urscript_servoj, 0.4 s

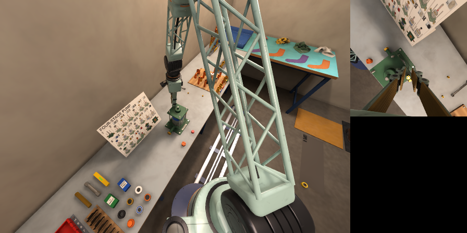R joints -16 47 113 0 20 -84, 712 194 1017, 0 0 -100, 99 17 0, 22. Torso joints 342. Base. Head -2 55. Camera 52 208 1761, 58 -2 -82, -4 -100 0
servoj([-0.2777, 0.8180, 1.9732, -0.0074, 0.3503, -1.4582])
rq_move(223)
set_torso([0.342])
set_base([0.000, 0.000, 0.0000])
set_head([-0.0381, 0.9549])

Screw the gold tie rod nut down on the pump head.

servoj([-0.2267, 0.8162, 1.9828, -0.0051, 0.3420, -1.5120])
rq_move(222)
set_base([0.000, 0.000, -0.0002])
